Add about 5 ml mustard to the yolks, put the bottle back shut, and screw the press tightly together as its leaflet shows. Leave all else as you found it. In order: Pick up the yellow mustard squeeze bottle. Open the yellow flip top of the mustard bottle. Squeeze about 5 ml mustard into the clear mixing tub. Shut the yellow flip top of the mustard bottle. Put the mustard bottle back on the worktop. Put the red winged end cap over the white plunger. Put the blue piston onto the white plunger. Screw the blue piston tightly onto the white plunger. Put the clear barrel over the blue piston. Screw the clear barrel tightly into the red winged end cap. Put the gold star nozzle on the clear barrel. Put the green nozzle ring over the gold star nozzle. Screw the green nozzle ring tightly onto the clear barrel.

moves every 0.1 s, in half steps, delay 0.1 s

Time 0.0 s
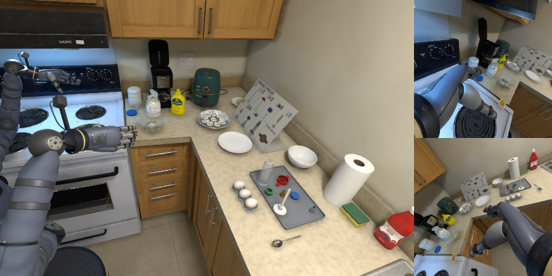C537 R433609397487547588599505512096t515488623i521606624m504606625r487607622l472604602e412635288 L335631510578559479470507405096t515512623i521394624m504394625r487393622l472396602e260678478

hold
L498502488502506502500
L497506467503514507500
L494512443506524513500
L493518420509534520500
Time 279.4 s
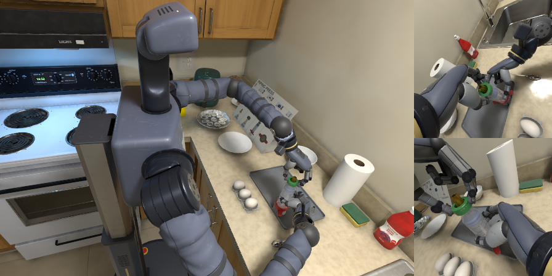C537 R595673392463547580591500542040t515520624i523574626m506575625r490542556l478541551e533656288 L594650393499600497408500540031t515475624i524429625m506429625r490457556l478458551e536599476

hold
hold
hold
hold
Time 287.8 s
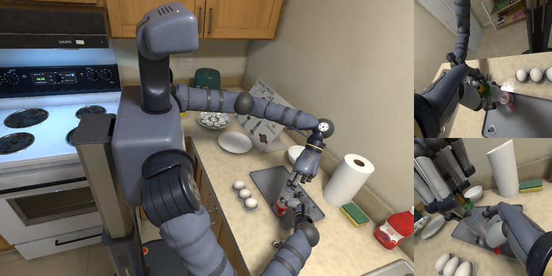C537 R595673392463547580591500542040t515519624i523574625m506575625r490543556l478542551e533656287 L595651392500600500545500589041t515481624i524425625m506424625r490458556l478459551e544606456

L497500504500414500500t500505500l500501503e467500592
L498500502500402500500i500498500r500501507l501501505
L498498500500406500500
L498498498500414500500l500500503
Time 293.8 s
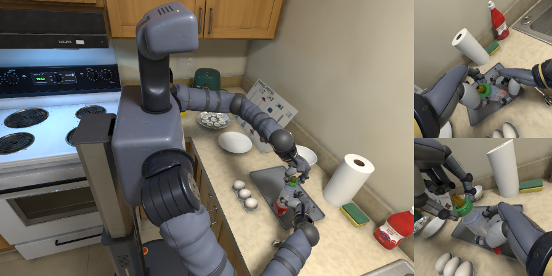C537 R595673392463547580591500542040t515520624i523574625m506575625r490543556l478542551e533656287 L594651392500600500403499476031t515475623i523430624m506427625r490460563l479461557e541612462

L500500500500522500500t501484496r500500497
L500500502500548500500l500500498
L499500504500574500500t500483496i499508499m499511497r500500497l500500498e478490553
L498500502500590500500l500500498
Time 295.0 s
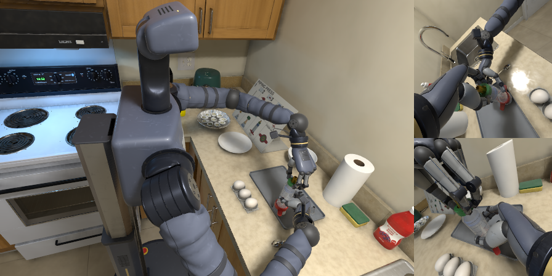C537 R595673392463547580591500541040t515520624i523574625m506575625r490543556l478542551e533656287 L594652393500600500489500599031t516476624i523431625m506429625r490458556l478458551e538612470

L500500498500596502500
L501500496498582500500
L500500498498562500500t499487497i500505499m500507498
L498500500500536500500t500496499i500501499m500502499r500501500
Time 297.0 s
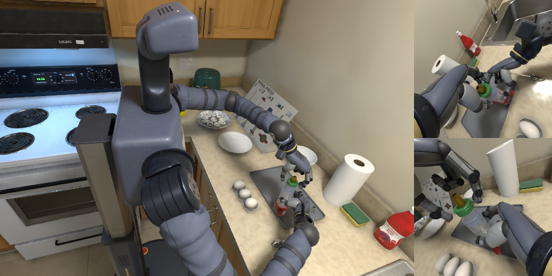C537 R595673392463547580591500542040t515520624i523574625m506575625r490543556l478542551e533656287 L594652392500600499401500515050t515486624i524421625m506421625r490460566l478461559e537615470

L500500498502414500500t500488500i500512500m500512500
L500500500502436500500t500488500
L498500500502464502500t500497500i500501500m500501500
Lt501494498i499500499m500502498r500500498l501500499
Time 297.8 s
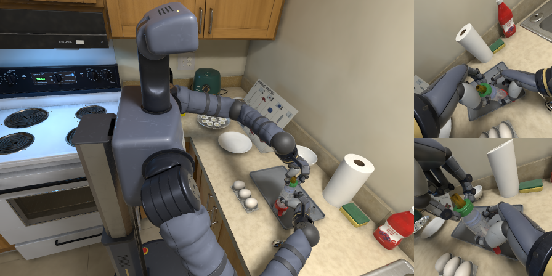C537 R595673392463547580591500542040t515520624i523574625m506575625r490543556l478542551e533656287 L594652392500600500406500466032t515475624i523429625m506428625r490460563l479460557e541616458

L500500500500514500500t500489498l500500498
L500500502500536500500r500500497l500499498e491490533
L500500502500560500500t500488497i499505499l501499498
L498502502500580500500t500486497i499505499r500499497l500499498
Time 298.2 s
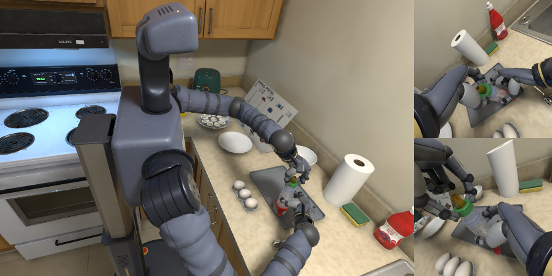C537 R595673392463547580591500542040t515520624i523574625m506575625r490543556l478542551e533656287 L594652392499600500400500491031t515476624i524431625m506429625r490460559l479460554e540615464

L498502502498592500500t500484496i499506499m500508498l500499498
L500500502498596502500t500482495i499507498m500509497l500500498
L502502502498594500500i499508498m500510497r499499498l500499498
L502502500498592500500
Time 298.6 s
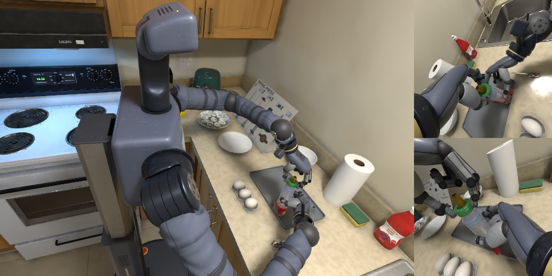C537 R595673392463547580591500541040t515520624i523574625m506575625r490543556l478542551e533656287 L594652392499600501418499557031t515476624i524431625m506429625r490459557l479459552e534615475

L502500500498592500500r500499499
L502500500498592500500
L502502500498592500500r500498500
L502502500498592500500
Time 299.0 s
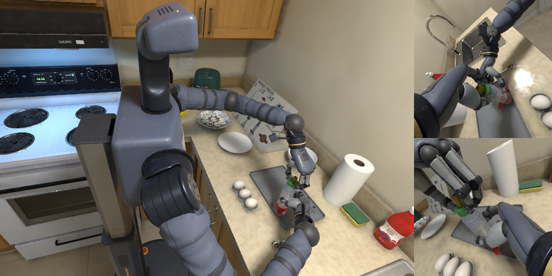C537 R595673392463547580591500541040t515520624i523574625m506575625r490543556l478542551e533656287 L594652393500600501473499596031t515476624i524431625m506429625r490458556l478458551e536615471

L500500498498588502500
L501500496498576502500
L501500496498556500500t500489497i499504499m500506498
L500500498498530500500t500498500i500501500m500501500
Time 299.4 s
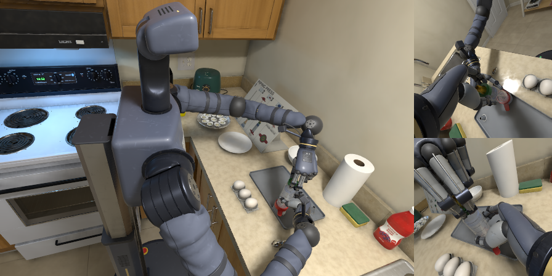C537 R595673392463547580591500541040t515520624i523574625m506575626r490543556l478542551e533656287 L595652392500600500528500596031t515476624i524431625m506429625r490457556l478458551e542614459

Lt500501500i500499500m500499500
Lt500502500i500497500m500497500
L498502500500490500500t499503500i500496500m500496500
L498502500500470500500t499506500i500494500m500494500r500501501l500501501e489504531
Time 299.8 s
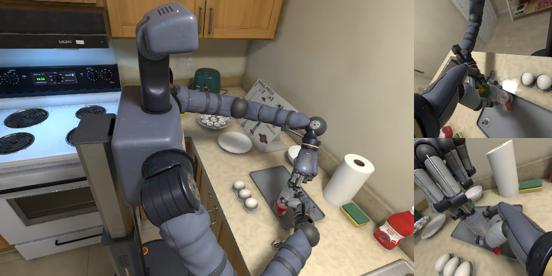C537 R595673392463547580591500542040t515520624i523574625m506575626r490543556l478542551e533656287 L595652392500600500529500596037t516479624i524428625m507426625r490457556l478458551e542614459

L498500500500448500500t499508500i500494500m500494500r500501502
L498500502500430500500r500503504l501502505
L498500502500418500500t500503500i500497500r500502507l500501503
L498498500500412500500l501501506e476490553
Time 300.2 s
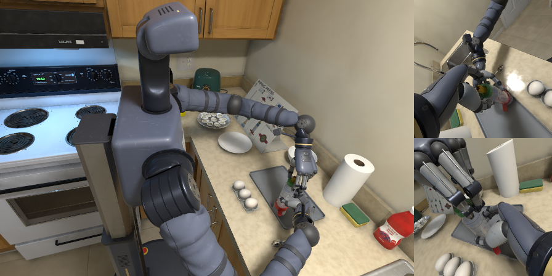C537 R595673392463547580591500542040t515520624i523574625m506575626r490543556l478542551e533656287 L595652393500600500480500598050t515486624i524422625m507420626r490460560l478460555e537616470

L498498498500412500500r500500504
L498498498500414500500r500500502l501501504
L498500500498418500500t500492501i500506501m500507500r500500502
L500500500498430500500t500488501i500512501m500512500
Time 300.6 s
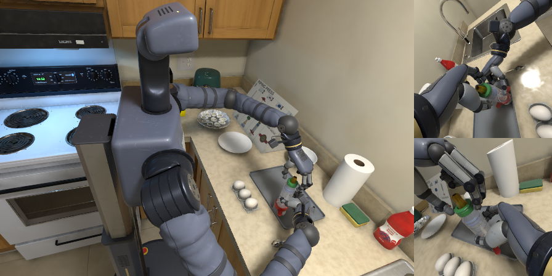C537 R595673392463547580591500542040t515520624i523574625m506575626r490543556l478542551e533656287 L594652392500600500425500566048t515485624i524422625m507421626r490460565l479461559e534613476

L500498500500450500500t500488500m500512500
L500500498500476500500t500495499i500503499m500503499
Lt501489497i499502498m499505497r500500498l500499498
L500500500t502482495i499505498m499508496r500500497l500500497
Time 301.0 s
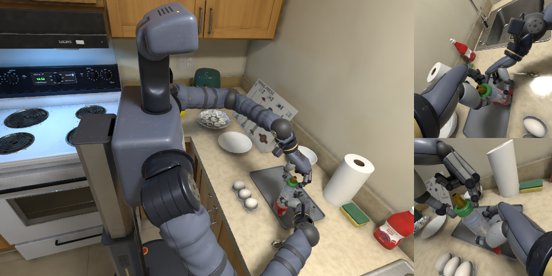C537 R595673392463547580591500542040t515520624i523574625m506575626r490543556l478542551e533656287 L594652392500600500412500547033t515477624i524430625m507428625r490460565l479461559e535613475

Lt502481495i499507498m499510497l501500497
Lt502482495i499509498m500511497r500500497l501500497
Lr500500497
Li499509498l500500498
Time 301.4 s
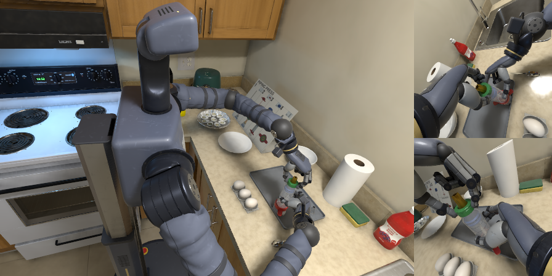C537 R595673392463547580591500542040t515520624i523574625m506575626r490543556l478542551e533656287 L594652392500600500412500548031t515476624i524430625m506429625r490460561l479461555e535613475

Lr500500497l500500498
L500498502
Lr500499497l500499498
hold
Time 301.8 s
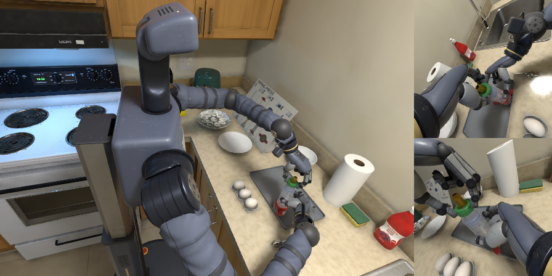C537 R595673392463547580591500542040t515520624i523574625m506575626r490543556l478542551e533656287 L594652392500600500412500548031t515476624i524431625m506429625r490460558l479460553e535613475

hold
L500498500500506500500t501482495r499499499l500499499
L500498500500510500500
L500498500500512500500
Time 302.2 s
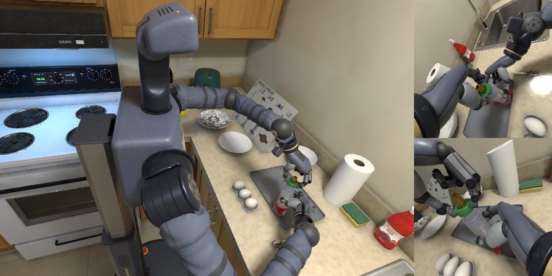C537 R595673392463547580591500542040t515520624i523574625m506575625r490543556l478542551e533656287 L594652392500600500414500551031t515476624i524431625m506429625r490459557l478459552e535613475

L498498500500514500500t501486497i499506499m500508498r500499499
Lt500495499i500502499m500503499r501500500
L500498500500504500500t500501500i500499500m500499500
Lt500502500i500498500m500498500r500501500
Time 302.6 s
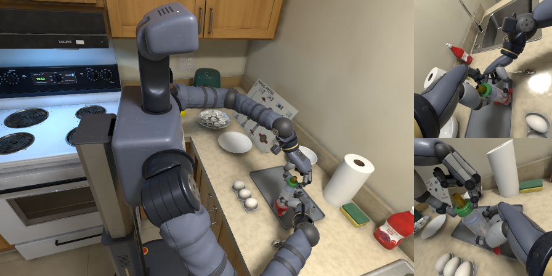C537 R595673392463547580591500542040t515520624i523574625m506575626r490543556l478542551e533656287 L594652392500600500418500557033t516477624i524430625m506428625r491458557l478459552e534613476

L500498498500494500500t500503500i500497500m500497500
L498498498500470500500t500504500i500496500m500496500
L498500500500444500500t499508500i500493500m500494500r500501504l501502502
L498502500500416502500t499506500l500502505e522498459
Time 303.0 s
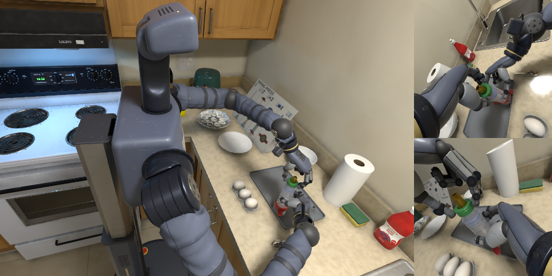C537 R595673392463547580591500542040t515520624i523574625m506575626r490543556l478542551e533656287 L594652392499600500404499529045t515483624i524424625m506422625r490460559l479460553e536613474

L498502498500398502500r500498505l500500504
L500500498502390500500t500501500r500500505l500500503
L500500498504390501500t500494500i500504500m500504500r500500505l501500504e535490408
L500498498504406501500t500488500i500512500m500512500e532462420
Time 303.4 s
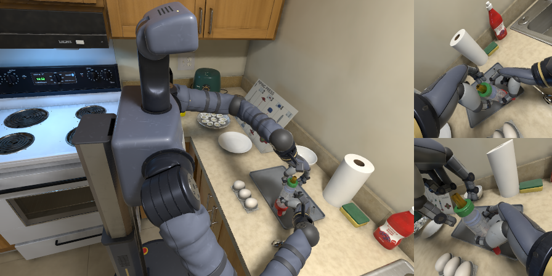C537 R595673392463547580591500542040t515520624i523574625m506575626r490543556l478542551e533656287 L594652392499600499409499460048t515485624i524422625m506421625r490460564l479460557e542613458

L500498500502428500500t500492500i500508501m500509500e525448437
L500500502502458500500t500495499i500501500m500502499
L498500502t501491498i499501499m500502498r500500497l500500498
Lt502483496i499505498m500506497
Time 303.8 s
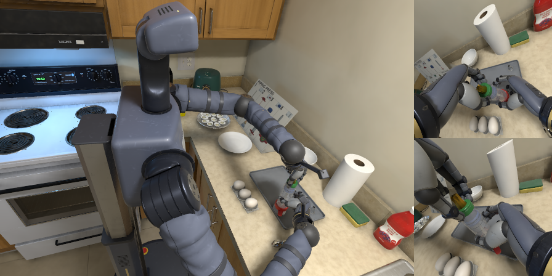C537 R595673392463547580591500542040t515520624i524574625m506575626r490543556l478542551e533656287 L594652392499600500428499431034t515477624i524428625m506427625r490460565l479461559e546606449

Li499507498l500500497
Lt502484496i499510498m500511497r500500497l501500498
Lt501487497i499509499m500510498l501499498
Rt502524494i499488497m500487496 L500498500500514500500r500500497l501499498e500478512
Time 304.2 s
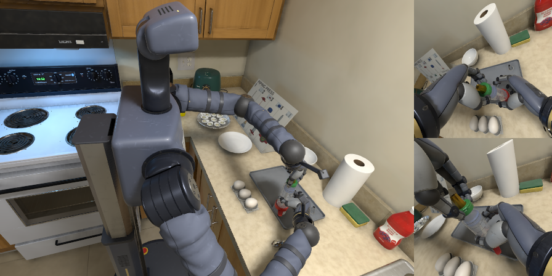C537 R595673392463547580591500542040t515520624i523574625m506575625r490543556l478542551e533656287 L594652392499600500428499431031t515475624i524429625m506428625r490460562l479460556e546607449

Rt502525494i499487497 L500498500500538500500t501485497r500500497l500500498e495464538
L500500502500562500500l500500498
L498502502498584500500t501483496i499508498r500499497l500500498
L497502504498596500500t501480495i499509498m499510497l500499498
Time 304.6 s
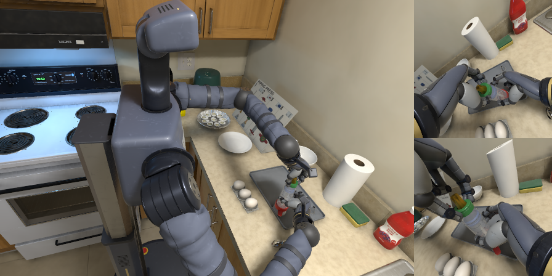C537 R595673392463547580591500542039t515520624i524573625m507575625r490543556l478542551e533655287 L594652392499600500405499468031t515476624i524430625m506429625r491460559l479460553e543602460

L499502504498598500500t501477493i499510497m499511496
L500502502498588500500t501476492i498511497r499499499l500499499
L500502500498570500500t501475492i498513497m500513496r499499499l500499499
L500500500498556500500i498512497
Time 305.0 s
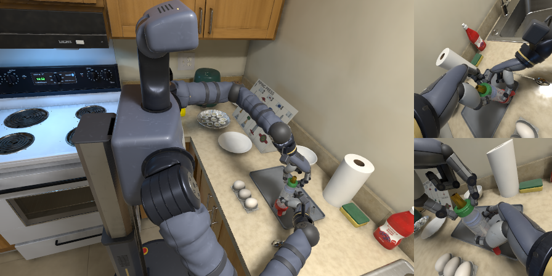C537 R595673392463547580591501542039t515520624i524574625m507575625r490543556l478542551e533655287 L594652392499600500405499532030t516475624i524430625m505429625r490458557l479459552e537603474

L502500500498550498500
L502502502498548500500r500499499
L502500502498548500500
L502500502498550500500
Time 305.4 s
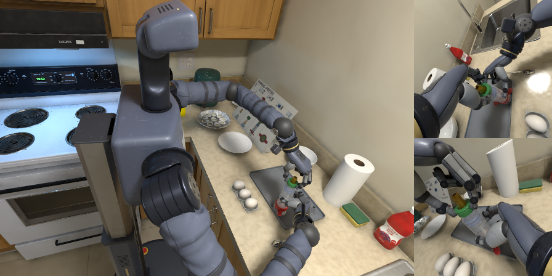C537 R595673392463547580591501541039t515520624i524574625m507575625r490543556l478542551e533655287 L594652392499600500427500568030t517475624i524430625m506429625r490457556l478458551e535603477

L502502500500550500500t500476493m500512496
L500502500500546500500
L500502500498538500500t497476493
L500500500498526500500
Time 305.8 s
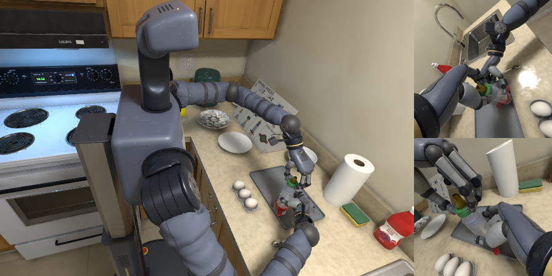C537 R595673392463547580591500541039t515520624i524573625m507574625r490543556l478542551e533655287 L594652392499600500449500586030t518476624i523430625m505430625r490457556l478458551e535605477

Lt495477493i499512497m501510497
hold
hold
hold
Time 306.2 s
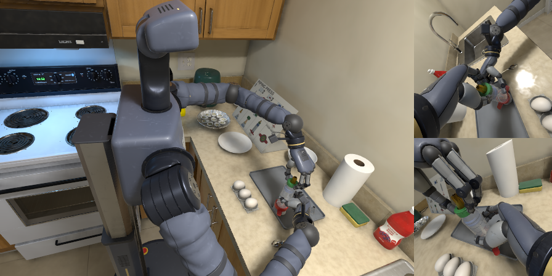C537 R595673392464547580591500541039t515519624i524573625m507574625r490543556l478542551e533655287 L594652393499600500453500588030t518476624i524430625m506430625r490457556l478458551e535606476

L500502500500512500500t494478494i499511498
L500502500500526500500e505500493
L500500500500536500500t493478493m501509497
L500500500500540500500i499510497
